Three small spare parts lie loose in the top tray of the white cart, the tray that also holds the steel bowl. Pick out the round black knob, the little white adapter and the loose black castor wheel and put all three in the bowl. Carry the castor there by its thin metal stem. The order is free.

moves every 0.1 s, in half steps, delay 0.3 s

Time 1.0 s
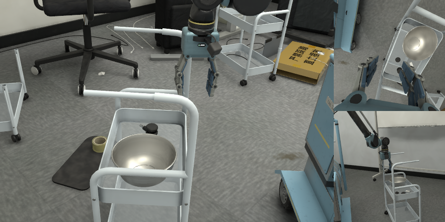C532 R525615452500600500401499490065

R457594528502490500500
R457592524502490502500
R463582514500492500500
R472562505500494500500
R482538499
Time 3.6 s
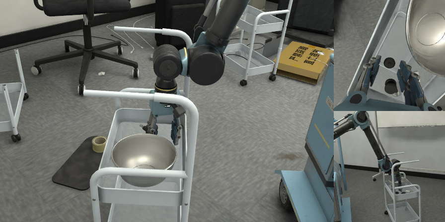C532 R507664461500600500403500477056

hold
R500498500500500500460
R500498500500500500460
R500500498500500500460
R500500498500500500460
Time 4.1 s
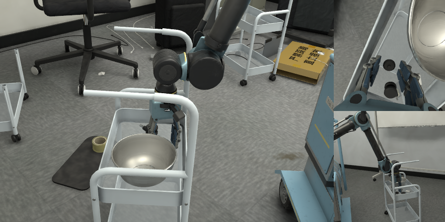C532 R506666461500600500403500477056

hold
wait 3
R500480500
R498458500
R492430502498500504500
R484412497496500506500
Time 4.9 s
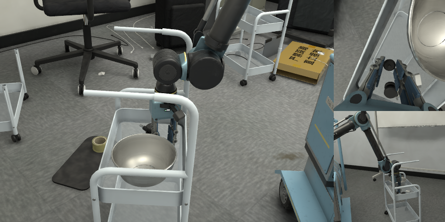C532 R506666461500600500403500477034

R477408479494500508500
R468418454494500510500
R463446426493500512500
R460476404491498512500
R461496394492498510500
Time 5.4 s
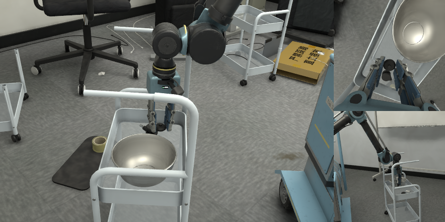C532 R502645458496600496403495477034

R463506396492500510500
R468510410494500508500
R475510429494498506500
R486506459
R495502484498500502500
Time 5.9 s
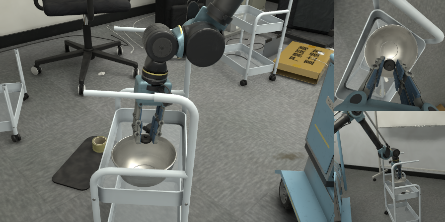C532 R493641433487599490404485477034

hold
hold
R500500500
hold
hold
R500526500
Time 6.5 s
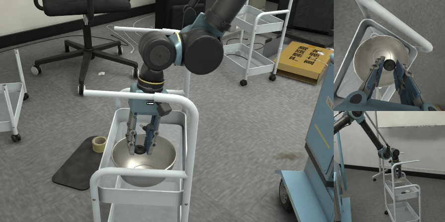C532 R490642426486598488404483477034

R498552498
R496566498500498502500
R498566498
R500556500
R500540500
R500526500
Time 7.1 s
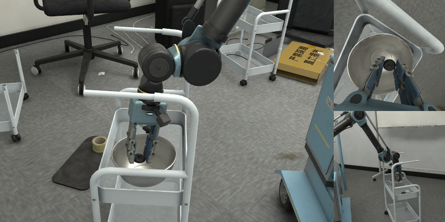C532 R490651426485598488404482476034

R500518498500500500511
R500510498
hold
hold
hold
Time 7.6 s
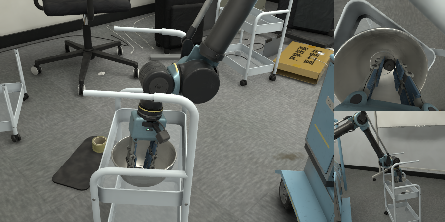C532 R490662426485598487405482476035

hold
R500476500
R498450506502498498500
R493428522504490496500
R484416539508482496500
R477422561510474494500
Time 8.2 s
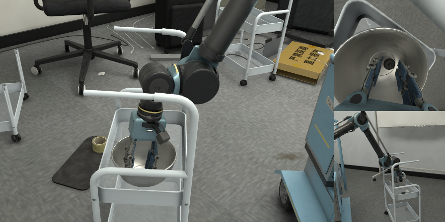C532 R490661426485598487405482476045

R470440579512468493500
R466472595510468492500
R465502599510468492492
R476538591510470492500
R489562572508470494500
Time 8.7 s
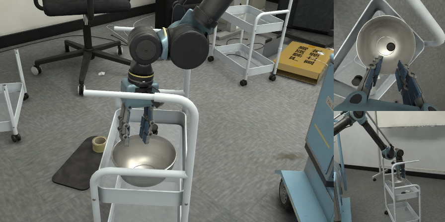C532 R485641439491599493410489458045

R498566548506476494500
R503554528506482494500
R504530510
hold
hold
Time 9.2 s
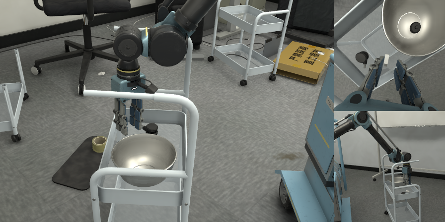C532 R480651460499600498424498435037

R500498500
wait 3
R500522500
R500544500
R498546500500498502500
R498536500
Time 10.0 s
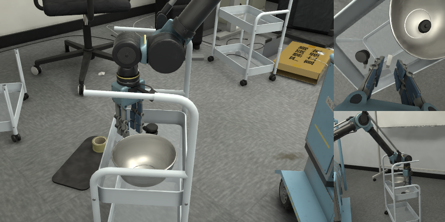C532 R480655462500600500427500432037

R500526500500500500500
R502518500
R500510500
hold
hold
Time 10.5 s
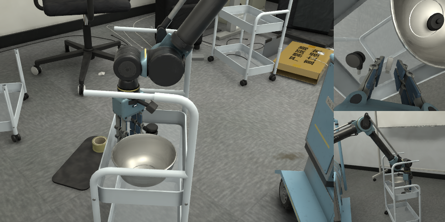C532 R480665462500600500427500431037

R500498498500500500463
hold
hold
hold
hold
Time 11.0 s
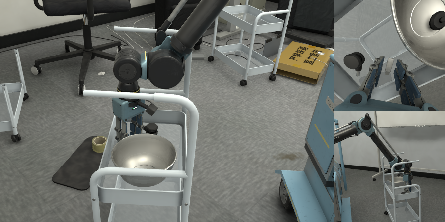C532 R480667462500600500427500431033

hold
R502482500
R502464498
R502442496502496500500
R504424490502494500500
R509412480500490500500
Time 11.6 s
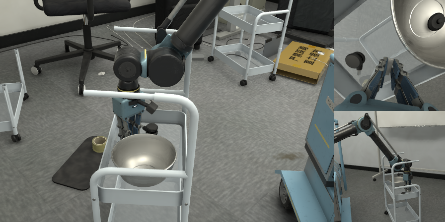C532 R480664462500600500427500431016

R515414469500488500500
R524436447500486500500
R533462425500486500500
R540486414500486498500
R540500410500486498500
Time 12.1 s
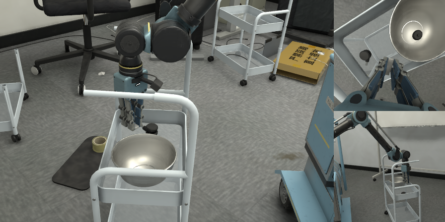C532 R483644457500600500433500426017

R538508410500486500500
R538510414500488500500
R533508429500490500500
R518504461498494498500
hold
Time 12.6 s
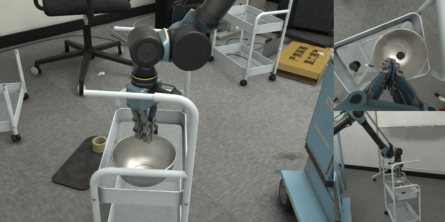C532 R493642434499600501443501418000

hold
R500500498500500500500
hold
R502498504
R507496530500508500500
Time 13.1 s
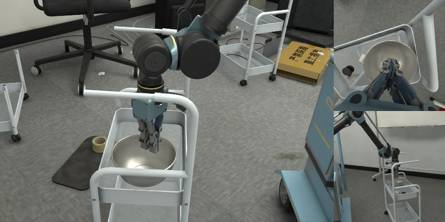C532 R497643427500600500447500416000

R515492561500516500517
R520492583500522500500
R524492593500524500530
R525496599500526500500
R524506595500526500509
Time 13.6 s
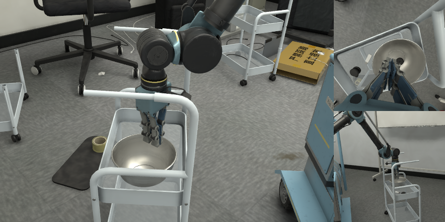C532 R499642435500600500440500420011

R517534575500526500500
R508558552502524498500
R501562524502518498500
R498550506502512500500
R496528498502506500500
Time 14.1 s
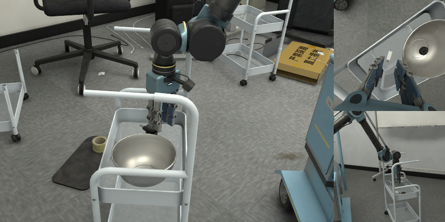C532 R504646459499600499423499437037

hold
hold
hold
R500500498
hold
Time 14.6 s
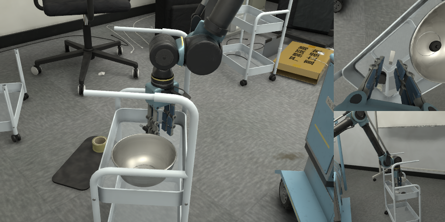C532 R504655461500600500418500443037

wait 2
R511506515498498504500
R521514529498496506500
R515516525498496506500
R502516508
R487518485498498500500
R477520467
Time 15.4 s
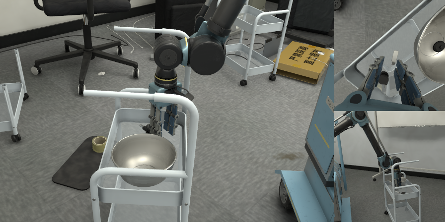C532 R506657464498600499419498441037

R481524469500498498500
R491524484
R496522494
R498514496
R498508498
